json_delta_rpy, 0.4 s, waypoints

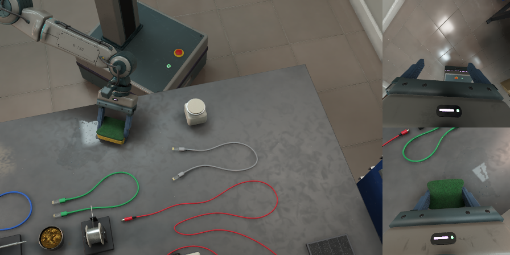R 377 -625 21, 17 -64 -74, -96 -26 0, 74. L 724 239 122, 0 0 -100, 0 -100 0, 110. Camera 878 -1026 1230, -22 39 -89, 85 52 2

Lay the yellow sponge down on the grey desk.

{"right": {"position": {"x": 18.0, "y": 4.5, "z": -0.9}, "rotation": {"roll": 0.0, "pitch": -0.1, "yaw": 0.0}, "grip": 0.65}, "left": {"position": {"x": 0.1, "y": -0.3, "z": -0.1}}}
